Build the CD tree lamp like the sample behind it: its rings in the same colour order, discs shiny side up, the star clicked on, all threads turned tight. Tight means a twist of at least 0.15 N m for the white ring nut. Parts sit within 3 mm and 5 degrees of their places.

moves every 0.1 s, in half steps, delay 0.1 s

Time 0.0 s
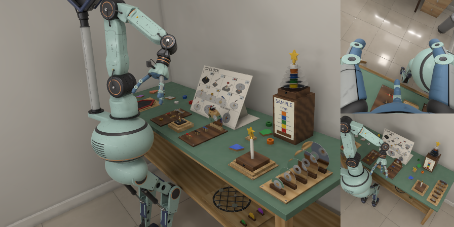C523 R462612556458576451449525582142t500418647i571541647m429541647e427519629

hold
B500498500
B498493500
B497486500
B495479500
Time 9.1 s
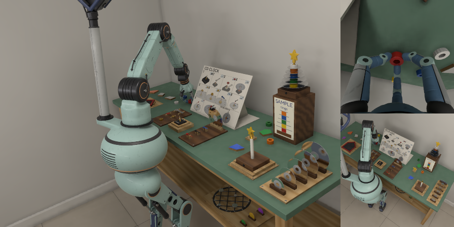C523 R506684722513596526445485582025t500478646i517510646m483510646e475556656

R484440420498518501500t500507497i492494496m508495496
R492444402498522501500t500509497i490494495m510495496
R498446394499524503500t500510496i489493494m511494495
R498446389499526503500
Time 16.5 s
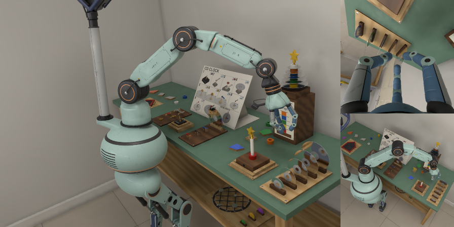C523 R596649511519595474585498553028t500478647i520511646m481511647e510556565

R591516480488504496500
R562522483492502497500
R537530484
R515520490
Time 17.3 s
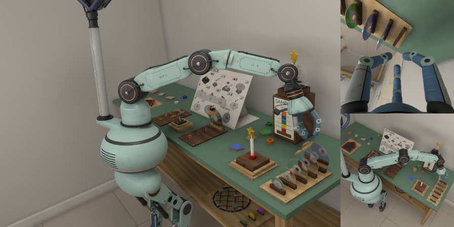C523 R613655506520592467586500551028t500478647i519511646m481511647e522582560

R504536483
R509542484
R511536489
R509522495
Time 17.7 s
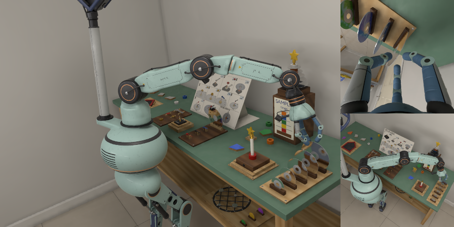C523 R615662503520592466586500551028t500478647i519511646m481511647e524588559

R504508499
hold
Rt500506500i496498501m505498500
hold
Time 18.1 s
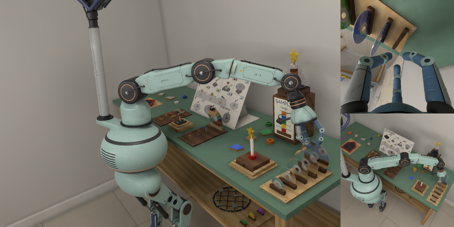C523 R616664502520592466586500551026t500480647i519511647m481511647e524592558

Rt500506500i496497500m505497500
Rt500506500i495497500m505497500
Rt500506500i495497500m505497500
Rt500506500i495497500m505497500
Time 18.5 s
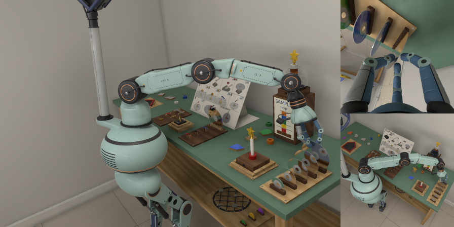C523 R616664502520592466586500551014t500487647i514508647m487508647e524592558

Rt500506499i494497499m505497499
Rt500506499i494497499m505497499
Rt500501499i495497499m505497499
Ri500499499m505497499
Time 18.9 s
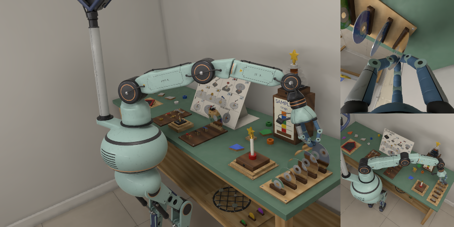C523 R616664502520592466586500551003t500492647i508506647m491506647e524592558

Rt500502499i499498499m504497499
Rt500508496i494496496m505496496
Rt500513494i487492493m510493493
Rt500516491i483490489m514490489
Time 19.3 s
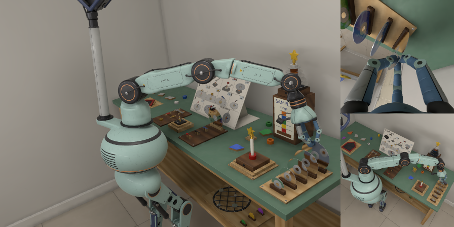C523 R616664502520592466586500551001t500492647i507505646m494505647e524592558

Rt500515492i485490490
hold
Rt500514493
Ri487490491
hold
R500496500
R500478500
R500458500498500501500
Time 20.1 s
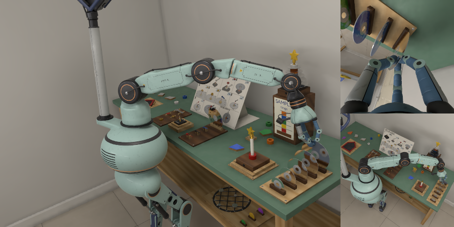C523 R616663502520592466586500551000t500493647i506505646m494505646e524591558

R500442500491494504500
R499434503484488508500t500514492i486490490m514490490
R500424504475482514500
R500420504469476519500
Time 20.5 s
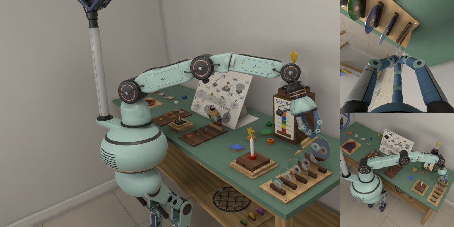C523 R616652502519590461583506555000t500493647i505505646m494505646e524586560

R492426507465472520500
R484440513465472520500
R470456518464472518500
R456474525463472521500
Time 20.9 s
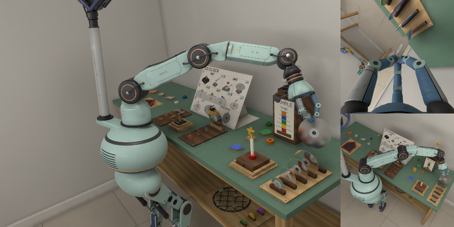C523 R613635504517579441566535566000t500493647i505505646m494505646e520570570

R442492533463474521500
R434508540465474520500
R429518543467472519500
R426520541465472520500
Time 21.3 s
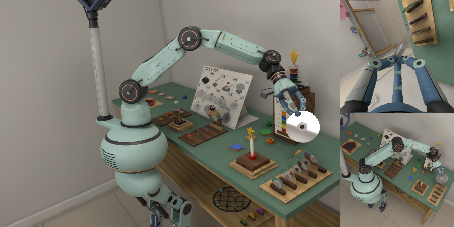C523 R602634510520566427548558566000t500493647i505505646m494505646e514557578

R423520540465472520500
R423520540465472520500
R425520540465474520500
R425520540463474521500
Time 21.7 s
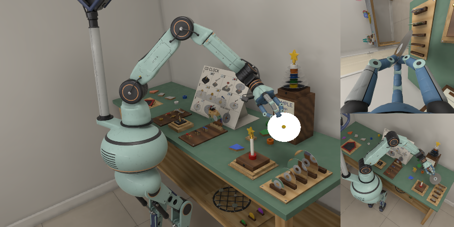C523 R583638519531546417522582553000t500493647i505505646m494505646e506546588

R425520540463474521500
R427520539465474520500
R435518536470476516500
R442514529473478515500
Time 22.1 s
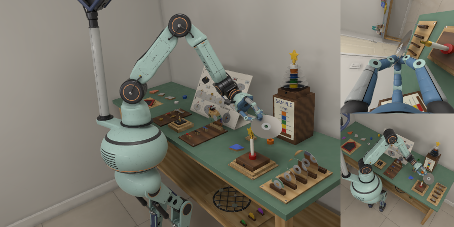C523 R569641527541531414502594535000t500493647i505505646m494505646e505545592

R455512522479484512500
R469508514486490508500
R486504508493496503500
R495502504496498501500
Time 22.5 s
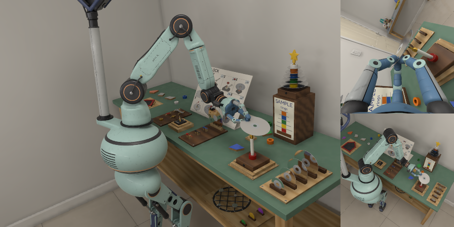C523 R559643532550521416490598518000t500493647i505505646m494505646e506547594

hold
hold
R487516490497502499500
R476532483494502496500
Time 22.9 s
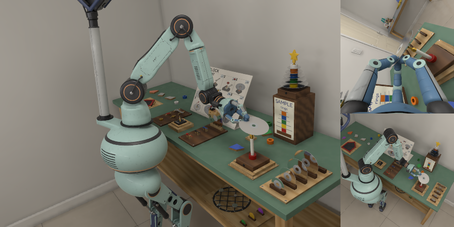C523 R559643532550520416490598517000t500493647i505505646m494505646e507548594

R482544488
R492552497
R498562501
R500570500
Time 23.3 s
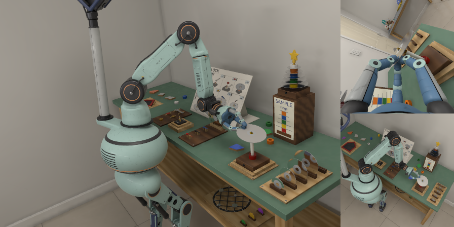C523 R555653530550517415492599515000t500493647i505505646m494505646e516559592

R500580500
R500584500
R498570501
R498550501t500511494i489493493m511493493
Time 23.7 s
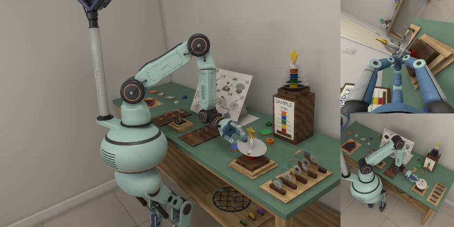C523 R555668530550517415492599514000t500493647i505505646m494505646e523572592

R500526500t500504498i496497498m504497498
R500510500t500499500i501500500m499500500
Rt500497500i503501500m497501500
Rt500495500i504502500m496502500
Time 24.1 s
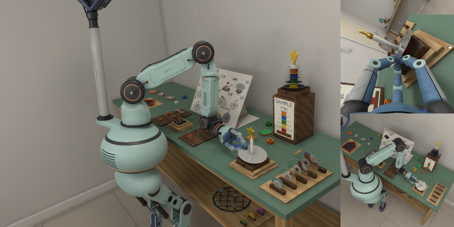C523 R555675530550516415492599514000t500491647i506505646m494505646e526579592

Rt500494499i504502500m496502500
Ri504501500m496501500
Rt500498499
hold
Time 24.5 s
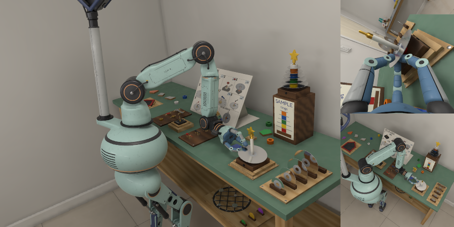C523 R555675530550517415492599514010t500485647i510507646m490507646e526579592

Rt500501500i501500501
hold
hold
hold
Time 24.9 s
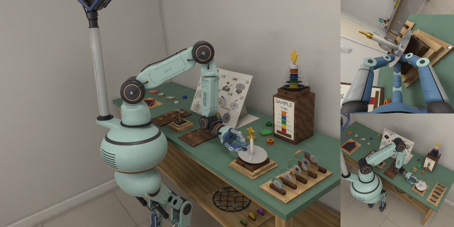C523 R555675530550517415492599514012t500486647i512507647m488507646e526579592

R488500520
R477500541
R469498559503498501500
R465494569508498503500
R458490587515498505500
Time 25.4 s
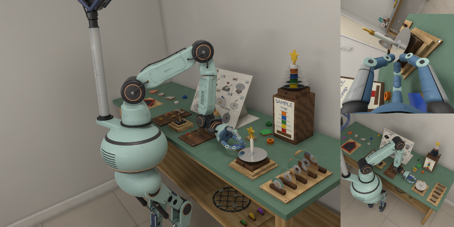C523 R550675540551519416491598516012t500486647i512507647m488507646e525577603

R453488602518498508500
R449486612521498509500
R448486614521498511500
R448486616523498510500
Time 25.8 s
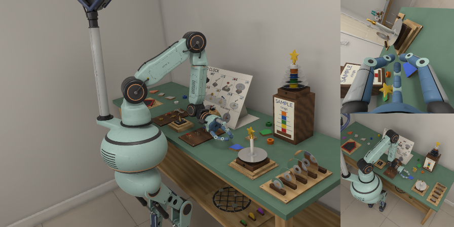C523 R541673559551530420486595527012t500486647i512507647m488507646e517568618

R448488616523498510500
R447488617523498510500
R447486617521498511500
R448486616523498510500
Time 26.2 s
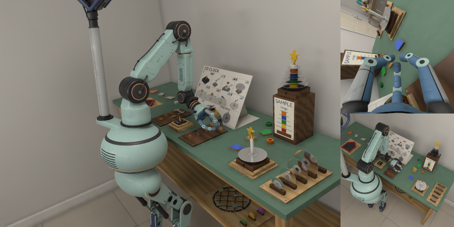C523 R530671584550547427479588542012t500486647i512507647m488507646e499555634

R448486616523498510500
R448486614523496510500
R448486616523496510500
R448488616523498510500
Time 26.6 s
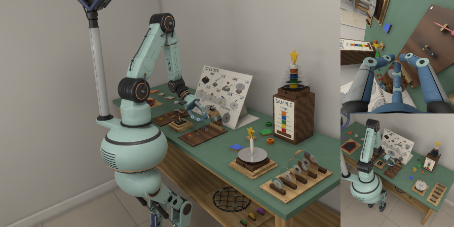C523 R516668612548563439471577557012t500486647i512507647m488507646e477542640

R448488616523498510500
R450486614521496511500
R448486616521496511500
R450488616523498510500
